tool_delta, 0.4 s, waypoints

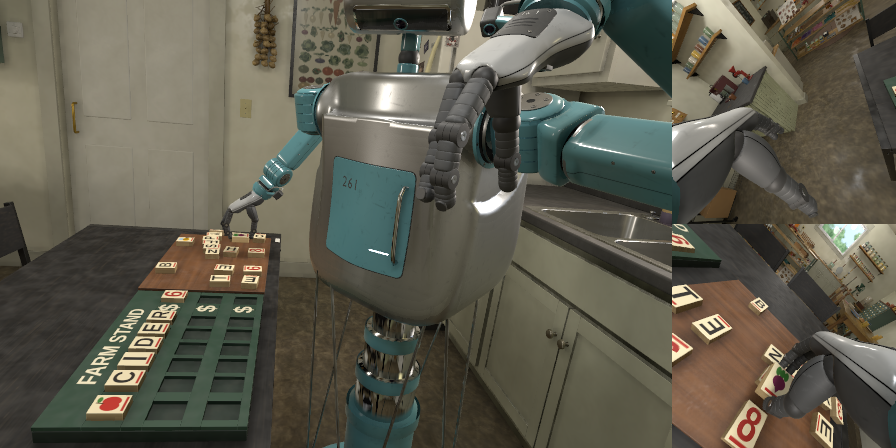R -257 405 1252, 0 100 0, -99 0 -16, 46, tips 15 16 124, 21 76 125, 4 77 126. L 118 51 344, 0 100 0, 73 0 68, 96, tips 15 12 123, 21 -106 124, 4 -106 125. Base. Camera 1234, 2 27 96, 100 -9 0

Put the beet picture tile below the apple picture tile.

R556550498500500500485t501510499i499494500m500497499 L500500500 B500500500
